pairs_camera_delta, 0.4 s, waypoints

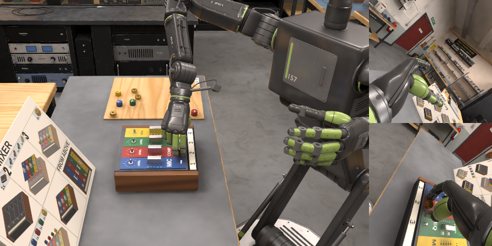R -9 74 1138, 0 83 55, -19 55 -82, 33, tips 15 23 124, 24 70 125, 6 71 125, -10 40 66, -21 39 59. L 194 -3 667, -95 -24 17, 26 -42 87, 96, tips 15 12 123, 21 -106 124, 4 -106 125, -13 -107 122, -28 -104 102. Base. Camera 782, 2 -83 -55

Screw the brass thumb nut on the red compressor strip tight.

R: position x=-1 y=+0 z=-1 rotation rx=+0.3 ry=-19.3 rz=-12.8 grip=+1 thumb thumb_x=+1 thumb_y=-1 thumb_z=+0 index index_x=+0 index_y=+0 index_z=+0 middle middle_x=+0 middle_y=+0 middle_z=+0 ring ring_x=+0 ring_y=+0 ring_z=+0 little little_x=+0 little_y=+0 little_z=+0 | L: position x=+1 y=+0 z=+0 | base forward=+0 left=+0 turn_left=+0.0
